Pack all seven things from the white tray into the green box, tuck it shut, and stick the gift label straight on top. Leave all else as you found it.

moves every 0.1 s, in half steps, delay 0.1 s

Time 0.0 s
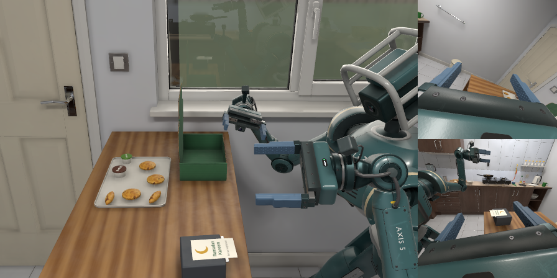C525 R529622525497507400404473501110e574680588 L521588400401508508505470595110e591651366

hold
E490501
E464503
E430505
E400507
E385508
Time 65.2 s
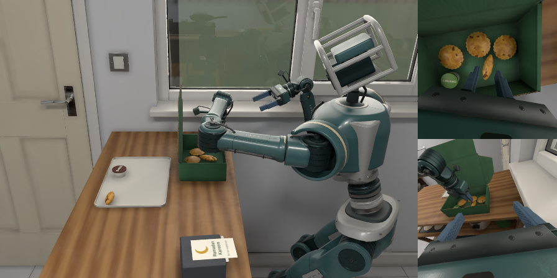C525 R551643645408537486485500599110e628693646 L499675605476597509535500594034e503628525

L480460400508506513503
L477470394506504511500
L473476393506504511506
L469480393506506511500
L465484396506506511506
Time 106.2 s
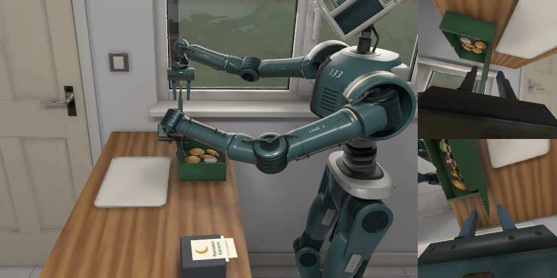C525 R472640642501598481400500498044e544605640 L474647553499564576400500498043e540614473

R500528496 L499524530
R500514496 L499514516
hold
hold
R500498500500500500496 L500500500500500500496
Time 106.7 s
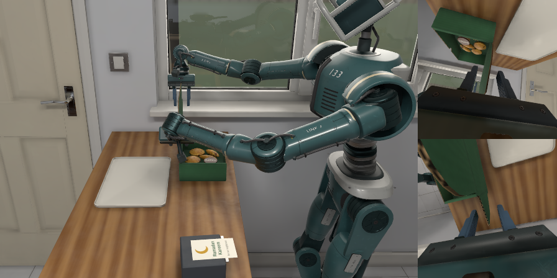C525 R472644641501598481400500498044e544607640 L475650557498564576400500498043e540616477

hold
L500500500500500500496
R500500500500500500496
L500500500500500500496
R500500500500500500496
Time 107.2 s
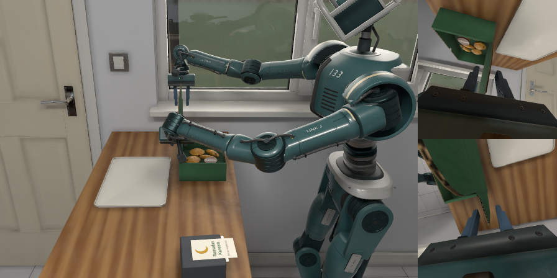C525 R472644641501598481400500498036e544607640 L474650557498564576400500498032e540616477

L500500500500500500496
R500500500500500500496
L500500500500500500496
R500500500500500500496
L500500500500500500496
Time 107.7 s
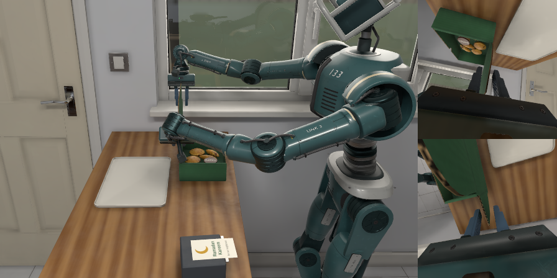C525 R472644641501598481400500498025e544607640 L474650557498564576400500498024e540616477

R500500500500500500496
L500500500500500500496
R500500500500500500496
L500500500500500500496
R500500500500500500496
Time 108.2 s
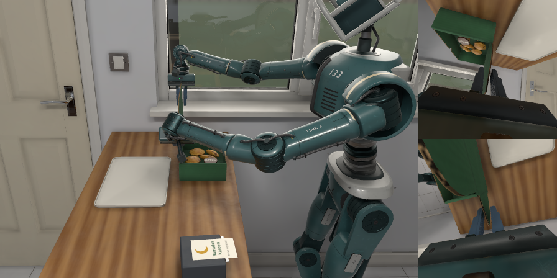C525 R472644641501598481400500498016e544607640 L474651557498564576400500498012e540616477

L500500500500500500497
R500500500500500500497
L500500500500500500497
R500500500500500500497
hold
